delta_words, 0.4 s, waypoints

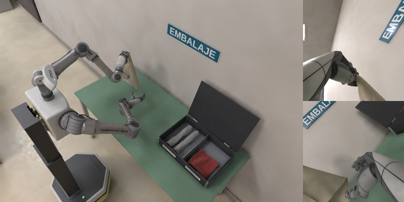R -92 1437 1388, -1 7 100, 100 -1 1, 71, tips 11 7 134, 25 94 135, 7 94 135, -12 95 131. L -172 1108 1512, 25 9 96, -12 99 -6, 0, tips 18 -46 135, 24 -56 136, 7 -49 135, -11 -51 132. Base. Camera 1603, 2 75 67, 100 -2 0

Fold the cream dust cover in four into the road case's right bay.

R right 27 up 12 near 3 tipnear 2 ccw 16 close 1t500501500i500500500m500500500r500500500 L near 1 tipaway 0 open 1t503469485i497518492m499507496r500499500 B500500500
